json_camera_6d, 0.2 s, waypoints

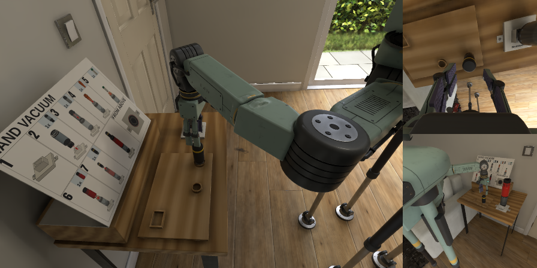R -16 0 699, 8 74 67, 29 -66 69, 58. Base. Camera 618, -8 -74 -67
{"arm": {"position": [-0.016, 0.000, 0.699], "rotation": [-0.954, -0.143, 0.264, 0.290, -0.661, 0.692], "gripper": 0.058}, "base": [0.000, 0.000, 0.000]}

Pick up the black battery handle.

{"arm": {"position": [-0.015, 0.006, 0.704], "rotation": [-0.954, -0.144, 0.264, 0.291, -0.661, 0.692], "gripper": 0.058}, "base": [0.000, 0.000, 0.000]}
